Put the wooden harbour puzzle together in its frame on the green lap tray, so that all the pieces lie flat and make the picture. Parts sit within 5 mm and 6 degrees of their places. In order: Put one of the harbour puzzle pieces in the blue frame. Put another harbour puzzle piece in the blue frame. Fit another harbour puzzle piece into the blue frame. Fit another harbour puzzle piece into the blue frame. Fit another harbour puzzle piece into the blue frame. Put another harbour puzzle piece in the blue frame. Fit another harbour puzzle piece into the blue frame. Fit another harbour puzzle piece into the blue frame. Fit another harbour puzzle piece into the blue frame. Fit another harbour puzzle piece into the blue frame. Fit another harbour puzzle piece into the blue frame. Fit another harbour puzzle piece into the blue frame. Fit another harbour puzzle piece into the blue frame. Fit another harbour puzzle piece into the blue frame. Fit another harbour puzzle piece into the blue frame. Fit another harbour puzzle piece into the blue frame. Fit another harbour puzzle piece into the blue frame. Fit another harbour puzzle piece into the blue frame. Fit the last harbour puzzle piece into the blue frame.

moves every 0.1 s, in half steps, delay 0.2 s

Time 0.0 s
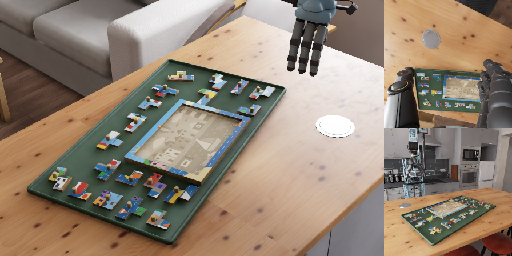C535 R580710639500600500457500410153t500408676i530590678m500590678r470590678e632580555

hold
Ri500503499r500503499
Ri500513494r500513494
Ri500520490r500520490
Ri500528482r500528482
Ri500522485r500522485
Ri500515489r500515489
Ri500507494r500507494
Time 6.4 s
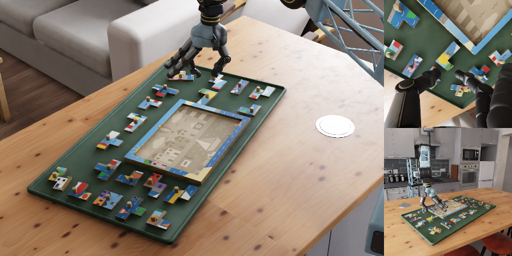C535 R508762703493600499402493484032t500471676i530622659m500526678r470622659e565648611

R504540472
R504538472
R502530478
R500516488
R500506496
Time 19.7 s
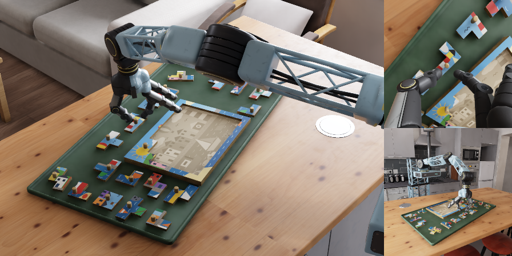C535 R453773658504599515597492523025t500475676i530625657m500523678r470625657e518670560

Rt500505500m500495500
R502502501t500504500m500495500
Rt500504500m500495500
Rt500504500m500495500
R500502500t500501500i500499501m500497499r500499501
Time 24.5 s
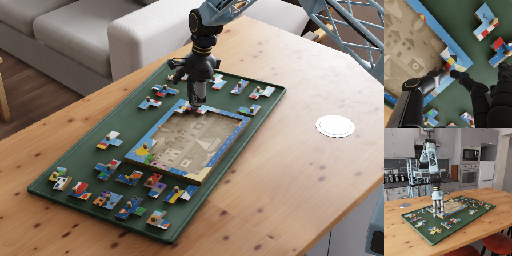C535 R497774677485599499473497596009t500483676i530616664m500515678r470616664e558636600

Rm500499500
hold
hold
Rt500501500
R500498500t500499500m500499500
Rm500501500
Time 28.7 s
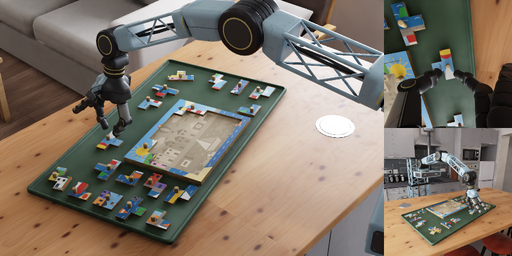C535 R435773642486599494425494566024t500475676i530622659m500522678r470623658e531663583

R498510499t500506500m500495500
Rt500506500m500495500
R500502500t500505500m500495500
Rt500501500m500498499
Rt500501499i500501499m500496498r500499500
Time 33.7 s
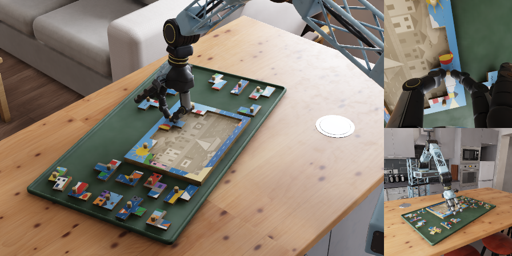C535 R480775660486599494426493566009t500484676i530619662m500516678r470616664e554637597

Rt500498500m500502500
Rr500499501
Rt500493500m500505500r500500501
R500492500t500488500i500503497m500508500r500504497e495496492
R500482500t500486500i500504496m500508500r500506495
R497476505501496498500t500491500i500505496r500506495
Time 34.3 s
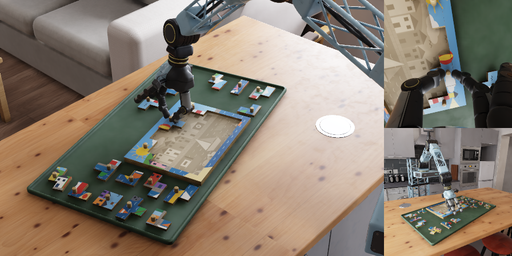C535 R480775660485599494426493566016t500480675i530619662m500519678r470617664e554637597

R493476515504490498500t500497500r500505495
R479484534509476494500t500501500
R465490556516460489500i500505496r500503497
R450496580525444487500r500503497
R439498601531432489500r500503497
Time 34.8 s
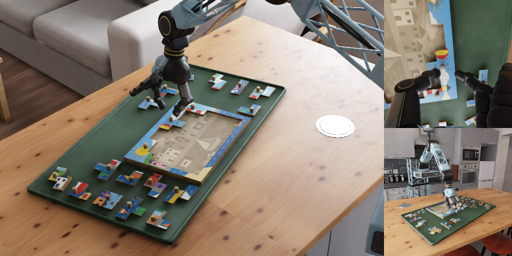C535 R478769665489599497418493556033t500471676i530622660m500526679r470620661e552637596

R440500607534428491500r500503497
R446502598534432495500r500503497
R456502578529446499500r500503497
R468504558522462502500
R482506536515476502500r500503497
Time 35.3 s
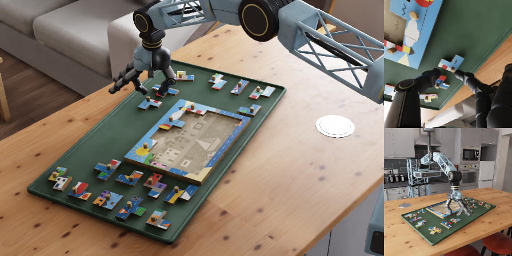C535 R464769690494598518400494499032t500471676i530625657m500526679r470619662e545662599

R490506520510486504500r500503497
hold
R498500503r500505496
hold
hold
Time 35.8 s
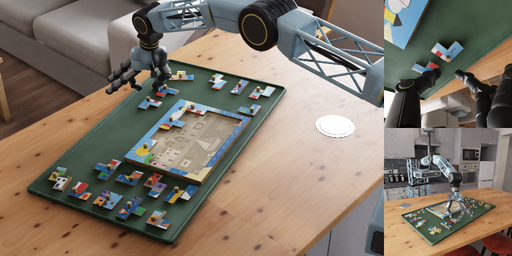C535 R460770697489596526402493482032t500471676i530625657m500526679r470615665e545669600

Rr500505496
Rr500505496
hold
hold
R502508489t500502500m500497499
R504516479t500504500m500494499
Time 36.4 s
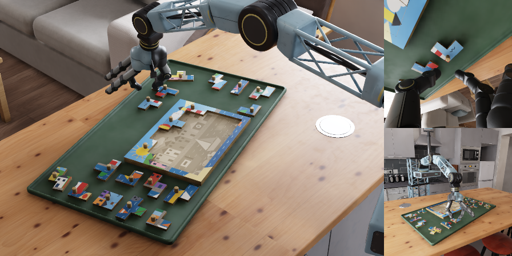C535 R459770697489596526402493482032t500471676i530625657m500526679r470623658e545669600

R504524474t500504500
R505526477t500504500m500495500
R503524483t500504500m500496500
R499516490t500504500m500496500
R499508494t500504500m500496500
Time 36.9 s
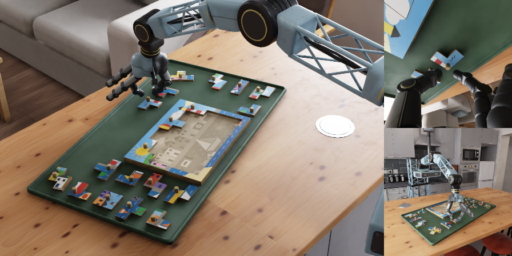C535 R460775693489596526402493482023t500475676i530625657m500521678r470623659e544665599

R501504498t500504500m500496500
Rt500504500m500496500
Rt500504500m500501500
Rt500504500m500501500
Rt500504501
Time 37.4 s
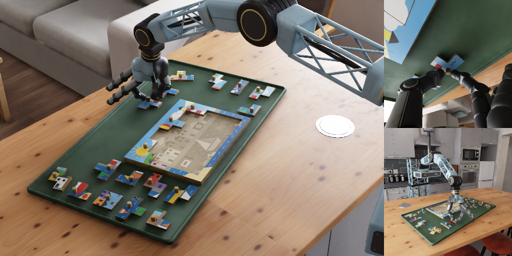C535 R461777692489596526402493482013t500480675i530625657m500516678r470623659e543665598

Rt500504500
Rt500504500
R498500499t500501500i500499501m500497499
R498488499i500497503m500495499r500499500
R502474497i500496504r500498501
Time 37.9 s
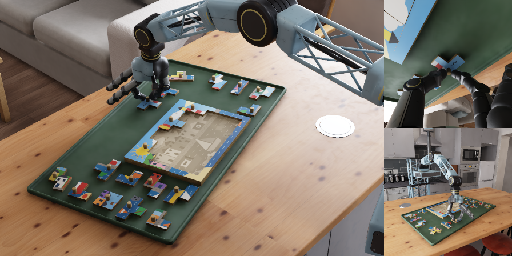C535 R461777692489596526402493482009t500486676i530625657m500518678r470623659e543665598

R524464484r500498501
R548464469t500502499r500501499
R564468458i500498501
R574478450r500504497
R581488447i500498502
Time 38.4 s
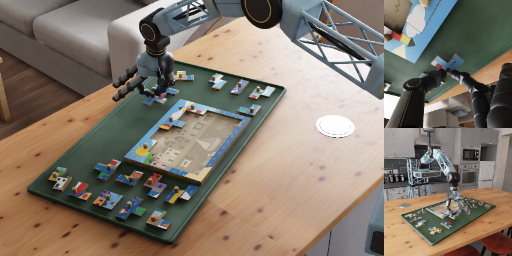C535 R467770688488596526402493482009t500484676i530621661m500516678r470616665e546653597

R584492444i500496503
R586496445
R571502455i500498501
R551506468i500499500
R528512482
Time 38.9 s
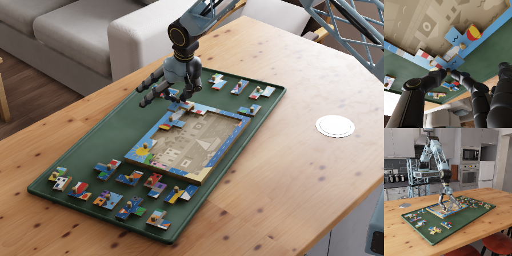C535 R488767673488596527402492482009t500485676i530615664m500516678r470619662e554627591

R515518491
R507516497
R503512499
hold
hold
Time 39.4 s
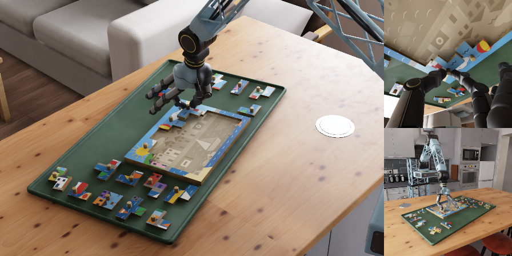C535 R494771670488596526402493482009t500485676i530615664m500516678r470619662e556623589

hold
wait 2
R501500498500496500500
R502500497
R502502497500496500500
R501504498
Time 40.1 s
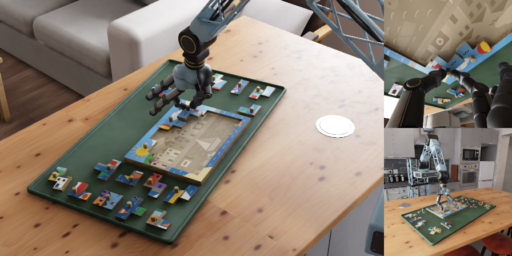C535 R494771670488596526402493481009t500485676i530615664m500516678r470619662e556624590

R500508500
R500508500
R500508500
R500506500
R500506500
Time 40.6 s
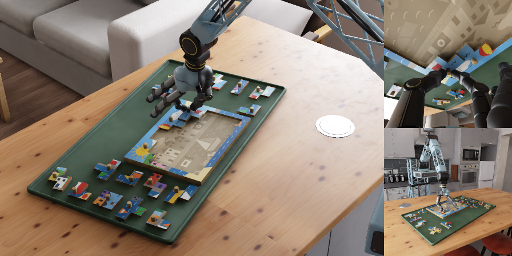C535 R494773669488596526402493480009t500485676i530615664m500516678r470619662e556624591

R500506500
R500506500
R500502500
hold
hold
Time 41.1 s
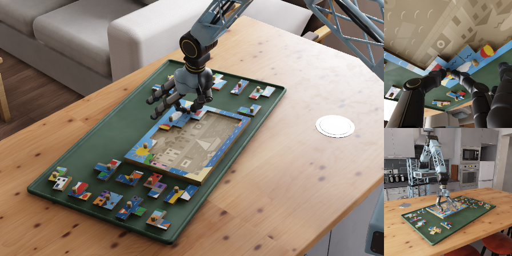C535 R494774669488596526402493479009t500485676i530615664m500516678r470619662e556625591

hold
Rt500501500m500498500
R500498500t500501500m500499500
Rt500499500m500501500
hold
Rt500498500m500501500
Rm500502500
Rt500495500m500505500
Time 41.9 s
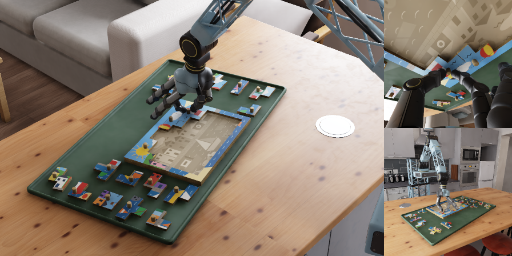C535 R494774669488596526402493479011t500484676i530615664m500518679r470619662e556625591

R500492500t500491500i500505497m500508500r500503498
R500482500t500489500i500507495m500508500r500504496
R505476503t500492500i500507494m500505500r500504496
R512480507498498499500i500505496r500504496
R527486521494492499500m500500499
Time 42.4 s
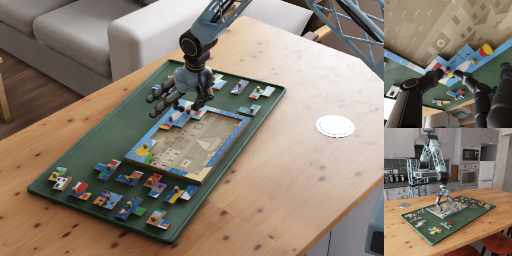C535 R494773669488596526402493479025t500476676i530619661m500524679r470620661e556624591

R547490539488486497500
R571494556483482497500e568510564
R586498566482478496500e570522570
R594500573480476494500
R601500580478474493500
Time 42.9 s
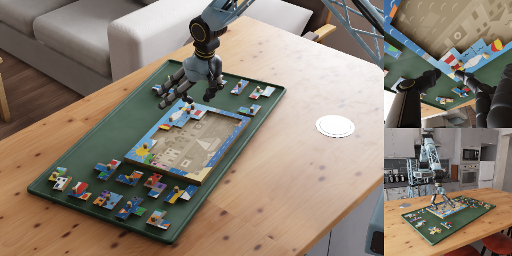C535 R504769677488598518404494471031t500472676i530625657m500526678r470620662e567623599

R607500586478472491500
R605500585477472488500i500500499
R596500577480474487500
R587500569483476489500i500501499
R569502552488482493500
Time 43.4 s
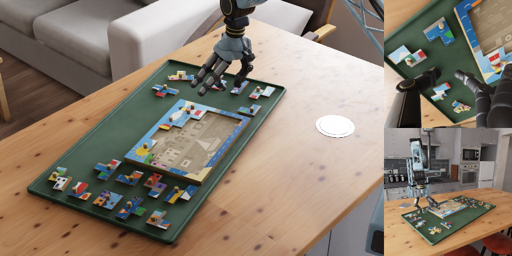C535 R530769696494600496414493450031t500472676i530624658m500526678r470620662e587636618

R548504537493488493500
R527506521496492495500
R514506511498496496500
R506504506
R502502501
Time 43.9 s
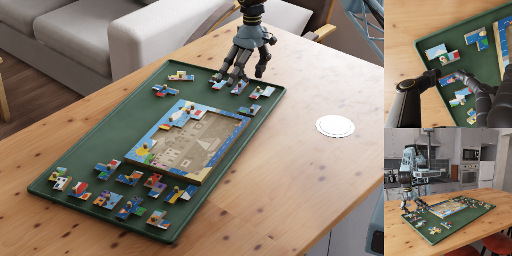C535 R547770709503599485422493438031t500472676i530625657m500526678r470620662e593652627

hold
hold
hold
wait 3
R506508490t500504499m500497500
R513516482t500506499m500496500
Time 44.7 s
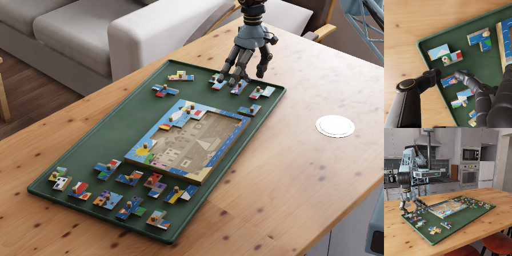C535 R547770710503599485422493438031t500472676i530625657m500526678r470620662e593653627

R518524478t500506500m500496500
R517526480m500496500
R511524486t500504500m500496500
R505518492t500505500m500496500
Rt500505500m500496500
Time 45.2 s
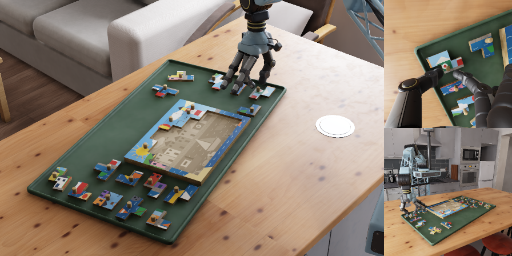C535 R551775706503599485422493438022t500477676i530625657m500522678r470620662e594650626

Rt500505500m500496500
Rt500505500m500496500
Rt500505500m500496500
Rt500501500m500499500
Rt500501499i500497503m500497499r500503497
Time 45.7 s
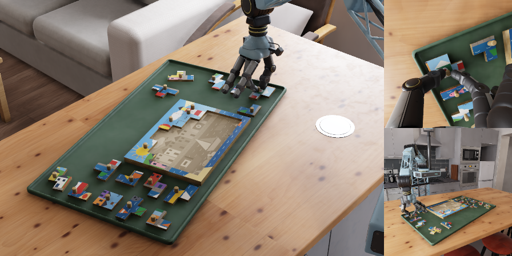C535 R551777705503599485422493438010t500483676i530625657m500517678r470620662e595650627

Ri500495504r500502498
Rt500503499i500495504m500495499r500501499
R500498500m500496499
R500486500i500496503r500502498
R498472499
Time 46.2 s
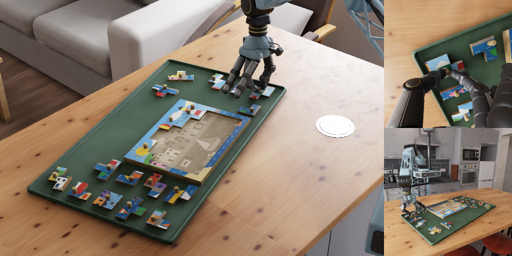C535 R551777705503599485422493438009t500484676i530620661m500516678r470618663e595650627

R498460496500506500500
R494460491500514500500
R485470483498528499500
R474480474498546499500
R467492465500562500500i500499501
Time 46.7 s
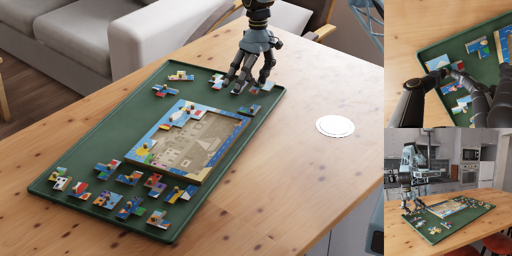C535 R551770704503599485419493441009t500484676i530617663m500516678r470615665e595645625

R463496461500574500500
R459498453498582499500
R454498452498586499500
R454500450500586500500
R455498451500586500500
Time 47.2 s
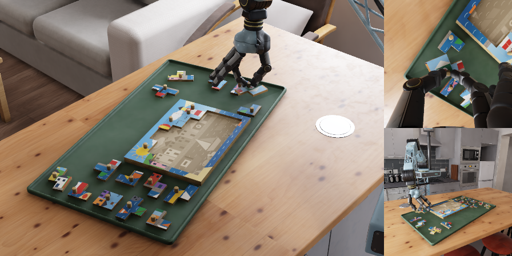C535 R542767695494599486400493495009t500484676i530616664m500516678r470615665e590636619

R456498449500588500500
R454500450500588500500
R454500450500586500500e438464440
R454500450500586500500
R454500450501588498500
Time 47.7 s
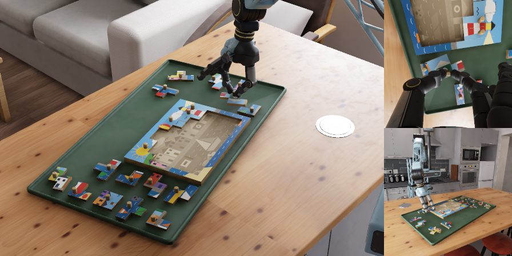C535 R529768682486599495428493569008t500484676i530616664m500516678r470615665e580624608

R454498450499588497500
R454500450498584499500
R453500451500582500500
R455500455501582498500
R455500455501580498500
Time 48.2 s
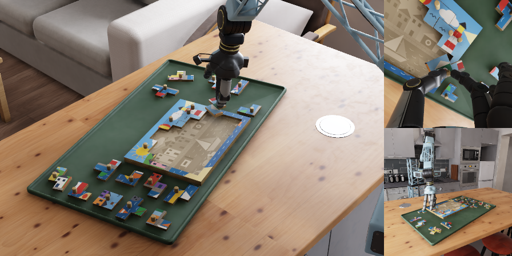C535 R517768669486599506499494600008t500484676i530616664m500516678r470615665e561618590

R458502457501574498500
R462500462501566498500
R471502470501552498500
R479506480501536498500
R489512488500522500500
